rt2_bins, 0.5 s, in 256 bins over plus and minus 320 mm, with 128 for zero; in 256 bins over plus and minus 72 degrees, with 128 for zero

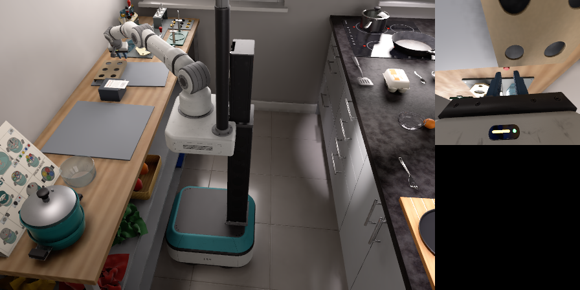R 616 -627 59, 3 -50 -87, 100 7 -1, 25. Base. Camera -191 1341 1106, 9 -75 -66, -99 -11 -1

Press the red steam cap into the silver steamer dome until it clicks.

0 127 125 119 128 128 128 197 128 128 128
